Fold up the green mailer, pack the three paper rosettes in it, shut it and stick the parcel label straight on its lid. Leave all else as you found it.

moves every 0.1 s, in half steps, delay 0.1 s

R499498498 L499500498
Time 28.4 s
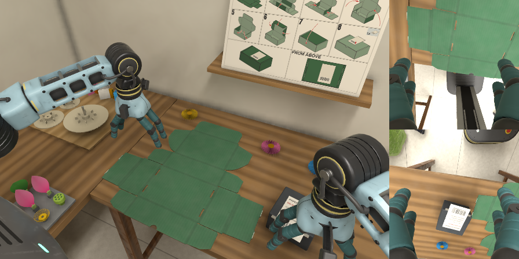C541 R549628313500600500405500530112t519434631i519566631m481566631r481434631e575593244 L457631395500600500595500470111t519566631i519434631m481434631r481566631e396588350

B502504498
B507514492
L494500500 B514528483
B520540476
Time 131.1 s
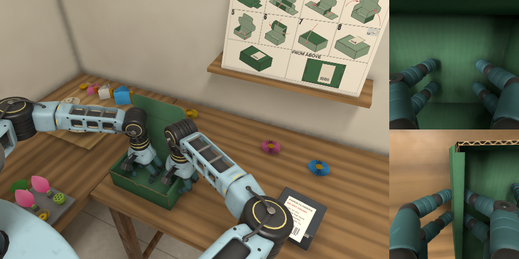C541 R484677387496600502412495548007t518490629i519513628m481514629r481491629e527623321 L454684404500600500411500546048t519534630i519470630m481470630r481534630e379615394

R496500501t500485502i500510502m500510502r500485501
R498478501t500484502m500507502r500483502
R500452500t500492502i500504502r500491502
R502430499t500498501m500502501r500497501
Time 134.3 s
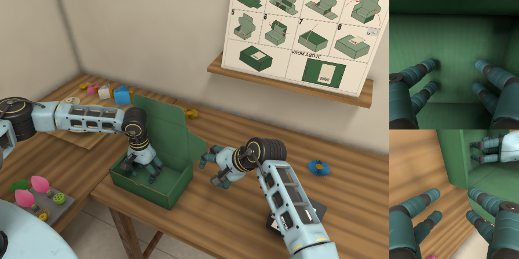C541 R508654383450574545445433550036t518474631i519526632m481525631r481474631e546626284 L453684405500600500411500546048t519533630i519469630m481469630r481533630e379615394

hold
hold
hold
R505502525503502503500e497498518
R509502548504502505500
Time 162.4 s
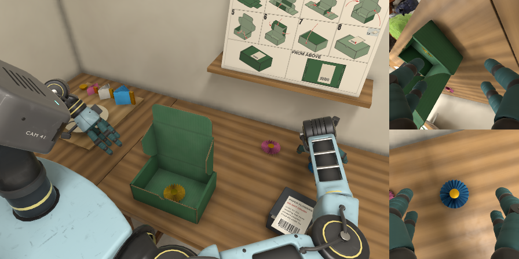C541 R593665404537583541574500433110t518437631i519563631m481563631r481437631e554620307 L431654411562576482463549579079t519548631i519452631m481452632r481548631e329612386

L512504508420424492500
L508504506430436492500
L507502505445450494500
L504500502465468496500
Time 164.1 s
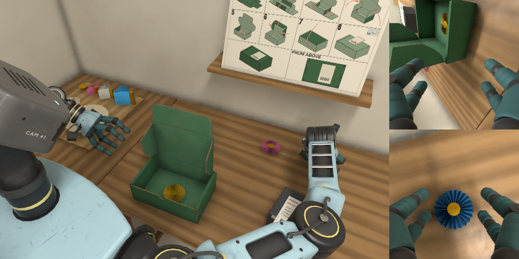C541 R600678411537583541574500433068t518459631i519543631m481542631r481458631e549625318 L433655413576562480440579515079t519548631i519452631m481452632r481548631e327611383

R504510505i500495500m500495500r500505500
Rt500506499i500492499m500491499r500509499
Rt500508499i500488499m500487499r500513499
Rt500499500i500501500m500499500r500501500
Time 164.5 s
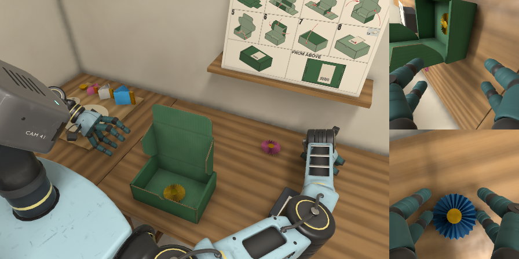C541 R601682412537583541574500433059t518463631i519538631m481539631r481461631e547626321 L433655413576561480440579515079t519548631i519452631m481452632r481548631e327611383

hold
hold
Rm500499500
Rr500501500
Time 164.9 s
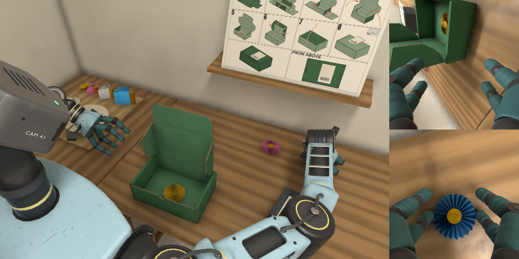C541 R601682412537583541574500433059t518462631i519537631m481539631r481461631e547626321 L433655413576561480440579515079t519548631i519452631m481452632r481548631e327611383

Rm500498500
hold
Rr500502500
R493488492
R484468482
R470440468
R454412450m500497500
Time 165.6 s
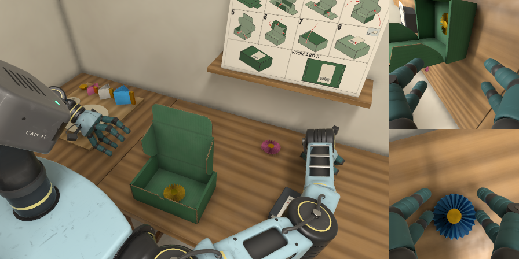C541 R600680412538583541574500433060t518462631i519538631m481539631r481461631e548626319 L433655413576561480440579515079t519548631i519452631m481452632r481548631e327611383

R430406436495498504500
R406418427487492509500m500497499r500502499
R388438425476488515500
R377454424470484518500
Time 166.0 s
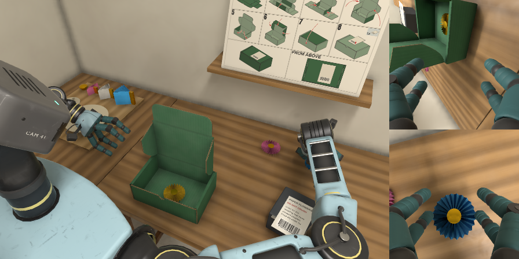C541 R590666403536584540575499434060t518462631i519538631m481538631r481461631e554621306 L433654412576561480440579515079t519548631i519452631m481452632r481548631e327611383

R368462423469482519500r500503500
R367468422467482520500
R366470420467482520500m500498500
R367474422467482520500
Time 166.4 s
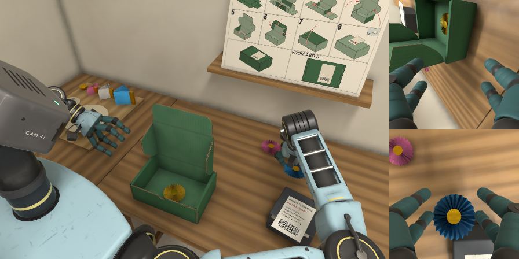C541 R569659390525593529581497441060t518462631i519538631m481538631r481461631e556617298 L433655413576561480440579515079t519548631i519452631m481452632r481548631e327611383

R367478419469484519500
R369482417472486519500
R369486415476486518500
R369490415477486517500m500498501
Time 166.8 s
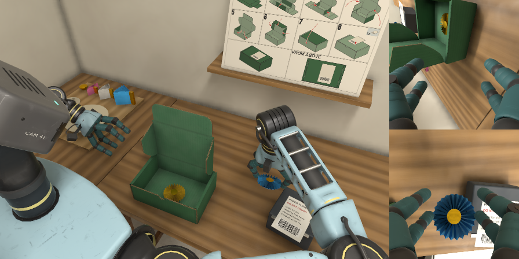C541 R546655377513598514586496450060t518462631i519538631m481538631r481462631e557615296 L433655413576561480440579515079t519548631i519452631m481452632r481548631e327611383

R366494417480488517500
R363496425482490516500e499494514
R359498446486492512500r500502501 Le498504501
R359502476489494509500
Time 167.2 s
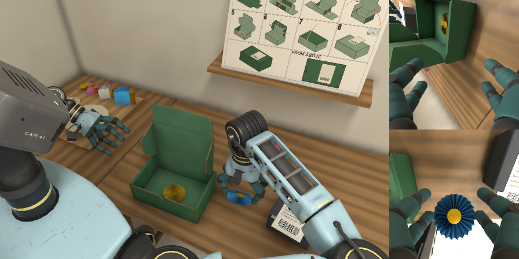C541 R524654363504600505590498456060t518462631i519538631m481538631r481462631e557615295 L433655413576561480440579515079t519548631i519452631m481452632r481548631e327611383

R357508509
R354510535
R361510550501500502500r500502500e447498635
R376510558510500497500m500499500 Le498500501
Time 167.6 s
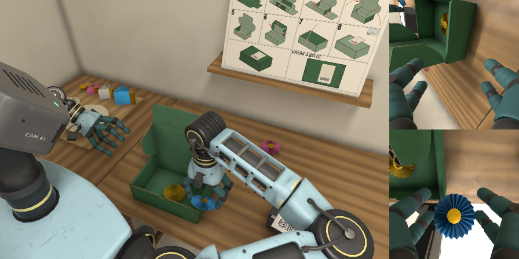C541 R500655363501600500591499459060t518462631i519538631m481538632r481462632e553616311 L433655413576562480440579515079t519548631i519452631m481452632r481548631e327612383

R403508562525500492500
R433510563539500485500
R458506565551500480500m500499499r500501499
R472508563559498476500
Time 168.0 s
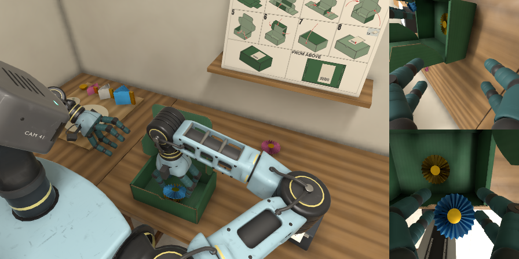C541 R483657374506599510591499458060t518462631i519538631m481538632r481462632e544616329 L433655413576561480440579515079t519548631i519452631m481452632r481548631e327612383

R478506558556498479500
R482504547547498481500
R487502534534500487500
hold
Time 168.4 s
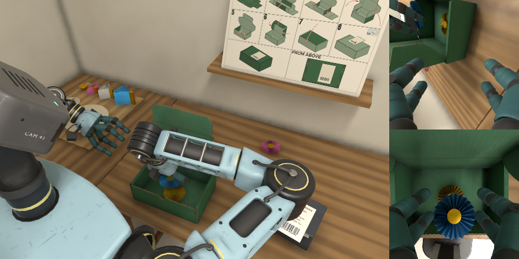C541 R479658384518590539591499459060t518462631i519538631m481538631r481462631e540614334 L433655413576561480440579515079t519548631i519452631m481452632r481548631e327612383

hold
hold
hold
R500498497
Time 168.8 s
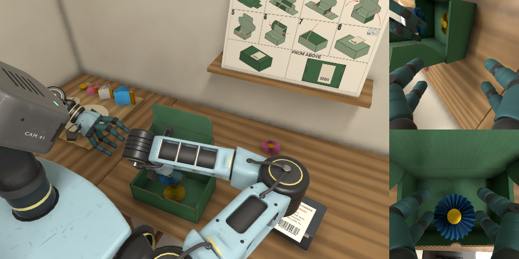C541 R478658387521586546591500458060t518462631i519538631m481538631r481462631e538614336 L433655413576561480440579515079t519548631i519452631m481452632r481548631e327612383

Rm500499501
hold
R503498497
hold
hold
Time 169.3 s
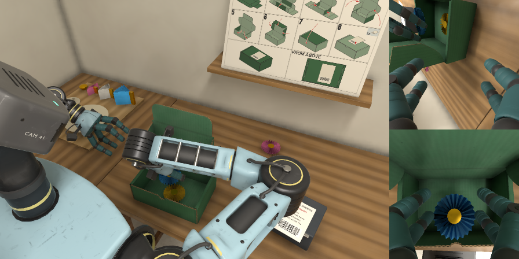C541 R478658387521586546591500458060t518462631i519538631m481538632r481462631e538614336 L433655413576561480440579515079t519548631i519452631m481452632r481548631e327612383

hold
R500500497
hold
R500502497r500500501
R503512497m500499499
R503526497
R504546499r500501500
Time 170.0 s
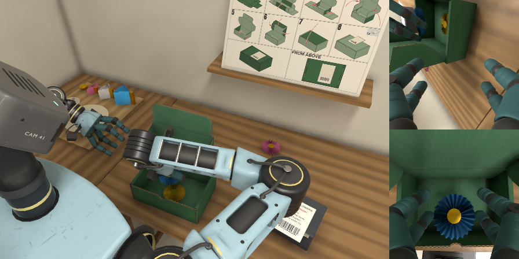C541 R479658387521586546591500458060t518462631i519538631m481538632r481461631e539614336 L433655413576561480440579515079t519548631i519452631m481452632r481548631e327612383

R503562500
R503572500
R504574499502498499500
R503562497
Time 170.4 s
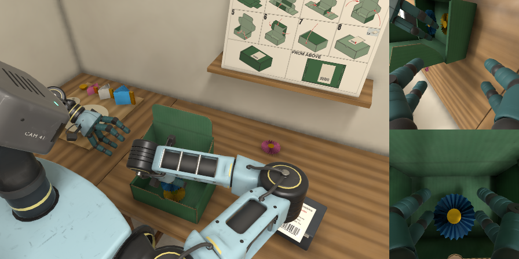C541 R479668387521586546591500458060t518462631i519538631m481538631r481461632e539618335 L433655413576561480440579515079t519548631i519452631m481452632r481548631e327612383

R503546497
R500526497
R500512497r500501499
hold
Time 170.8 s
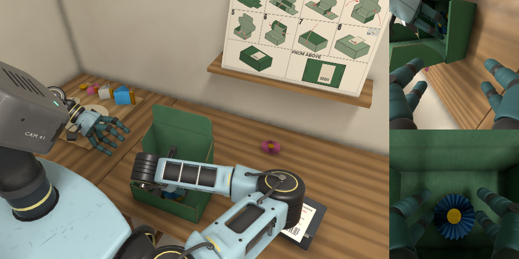C541 R480677387521586547591500459060t518462631i519538631m481538631r481462631e539622334 L433655413576561480440579515079t519548631i519452631m481452632r481548631e327612383

hold
hold
Rt500494500i500506500m500505501r500495500
Rt500482500i500518500m500520500r500481500
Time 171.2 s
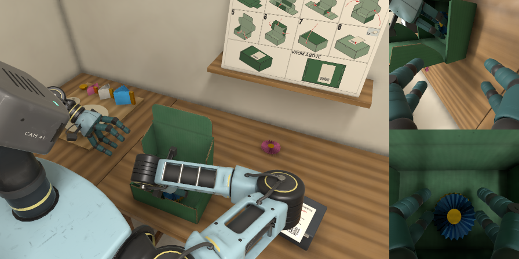C541 R479677387521586547591500459060t518462631i519538631m481538631r481462631e539623334 L433655413576561480440579515079t519548631i519452631m481452632r481548631e327612383

Rt500476500i500524500m500528500r500473500
Rm500521500r500479500
Rm500511499r500489499
Rm500502499
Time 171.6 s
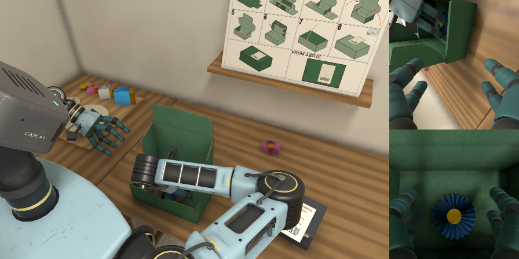C541 R479677387521586547591500459103t518440632i519559632m481561632r481440631e539623334 L433655413576561480440579515079t519548631i519452631m481452632r481548631e327612383

hold
hold
R500496497498500501500
R500474497497500503500e503482500
R500448494493500504500
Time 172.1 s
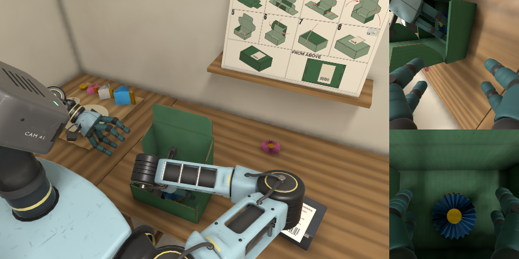C541 R479677387521586547591500459110t518437631i519563631m481563631r481437631e539622334 L433655413576561480440579515079t519548631i519452631m481452632r481548631e327612383

R502420487485500507500
R505408475475500511500
R512420456462500517500
R519442439452500520500
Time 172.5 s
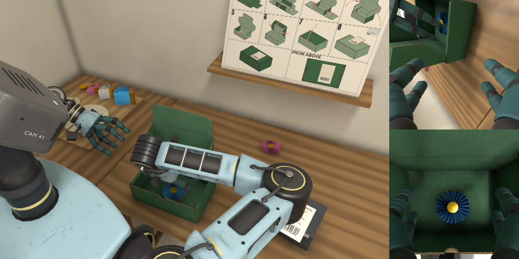C541 R480665385517591538591500459110t518437631i519563631m481563631r481437631e540617334 L433655413576561480440579515079t519548631i519452631m481452632r481548631e327612383

R523460428446500526500
R530468424446500526500
R554474425456500519500
R581478428471500512500
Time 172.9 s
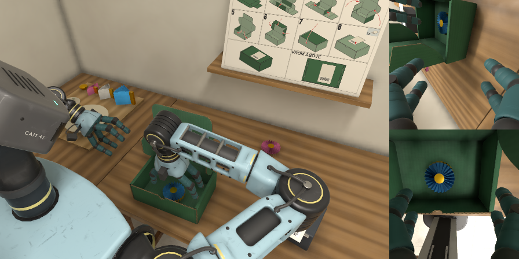C541 R484658373504599510591501459110t518437631i519563631m481563631r481437631e544615328 L433655413576561480440579515079t519548631i519452631m481452632r481548631e327612383

R610484432484500506500
R627486436
R637490451497502500500
R638492471500502497500
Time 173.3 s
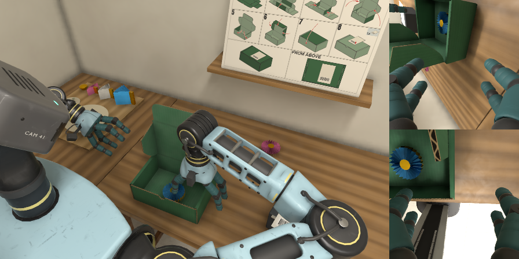C541 R501655362499600501591501459110t518437631i519563631m481563631r481437631e553615311 L433655413576561480440579515079t519548631i519452631m481452632r481548631e327612383

R636496508506502495500
R627500544512502492500
R610506580516502489500
R591510606522502486500
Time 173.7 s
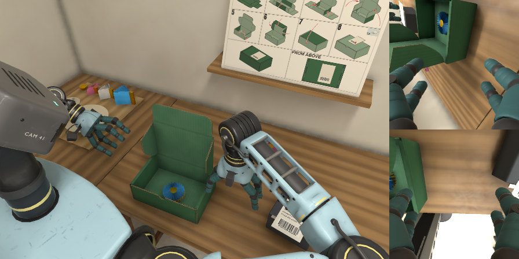C541 R523654364501600505591501459110t518437631i519563631m481563631r481437631e557615296 L433655413576561480440579515079t519548631i519452631m481452632r481548631e327612383

R576516622527502485500e492506549
R568520629530504482500e489504554 Le498502501
R566524630534504481500
R569526630537504482500
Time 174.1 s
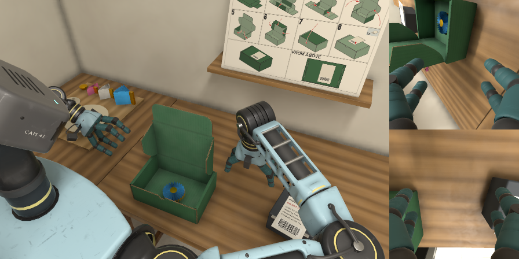C541 R536657385509598518590500457110t518437631i519563631m481563631r481437631e556616302 L433655413576561480440579515079t519548631i519452631m481452632r481548631e327611383

R571528629538502480500
R572530628538502480500
R574530626540504479500
R571530623540504479500
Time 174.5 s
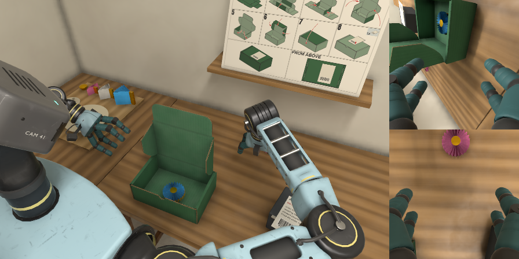C541 R548661407519591537590500456110t518437631i519563631m481563631r481437631e553618311 L433655413576562480440579515079t519548631i519452631m481452632r481548631e327612383

R561528605535502483500
R549520582528502487500
R532512549
R515506521510500494500
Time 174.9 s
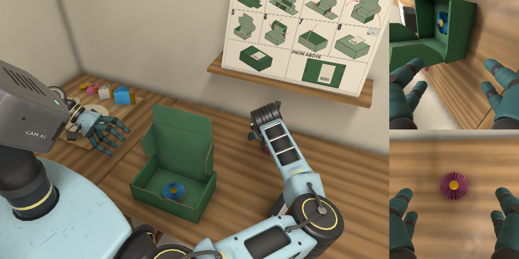C541 R558665425527581552589500454110t518437631i519563631m481563631r481437631e549622319 L433655413576562480440579515079t519548631i519452631m481452632r481548631e327612383

R505502506
hold
hold
hold
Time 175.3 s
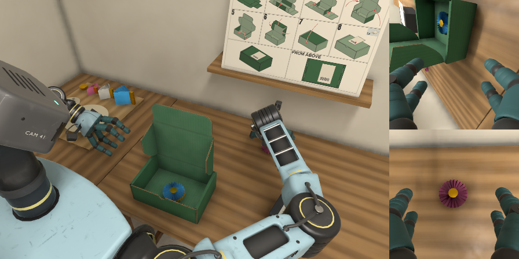C541 R560666427528579554589500454110t518437631i519563631m481563631r481437631e548623320 L433655413576561480440579515079t519548631i519452631m481452632r481548631e327612383

hold
R502510506t500506500i500494500m500493501r500507501
R507520515t500512500i500488500m500487501r500513501
R514538525m500488500r500513500
R519550534t500511500i500489500m500489500r500511500
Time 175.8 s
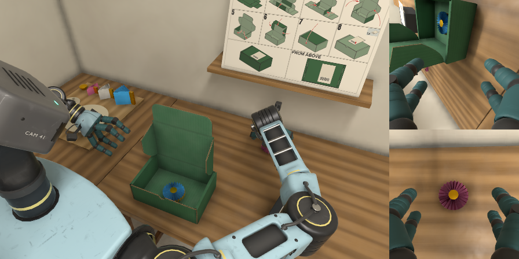C541 R560668429528579554589500454095t518445632i519556632m481556632r481444631e548623321 L433655413576561480440579515079t519548631i519452631m481452632r481548631e327612383

R521558540t500511500i500489500m500490500r500511500
R521558540t500511500i500489500m500489500r500512500
R519550534t500509500i500490500m500490500
R515540524t500502500i500496500m500495500r500505500
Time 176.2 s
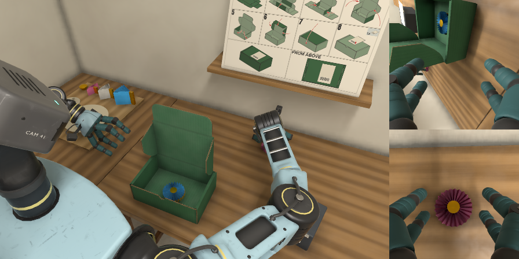C541 R564677435528579554589500454070t518458631i519544632m481544632r481457631e543626328 L433655413576561480440579515079t519548631i519452631m481452632r481548631e327612383

R509524513t500503500i500497500m500497500r500503500
Rt500503500i500497500m500497500r500504500
R503502500t500507499i500491499m500491499r500510499
Rt500509498i500486498m500486498r500515498
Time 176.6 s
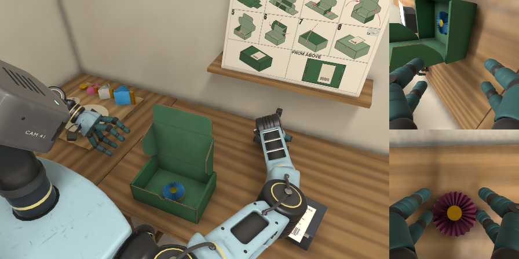C541 R565681438528579554589500454061t518462631i519539632m481540631r481461631e539628333 L433655413576561480440579515079t519548631i519452631m481452632r481548631e327612383

Rt500499500i500500499m500498500r500501500
Ri500504500m500499500
Rr500499500
hold
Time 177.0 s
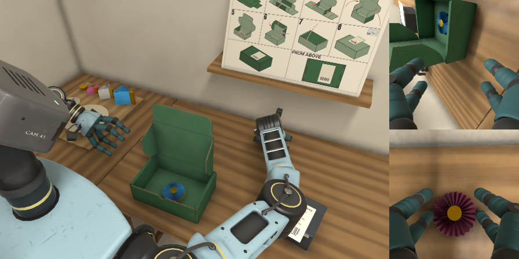C541 R565681438528579554589500454056t518463631i519536631m481539631r481461631e539628333 L433655413576561480440579515079t519548631i519452631m481452632r481548631e327612383

Rm500498500
Rr500501500
hold
Rr500502500
R498494494
R491478484
R484454466m500498500r500502500
R473428444
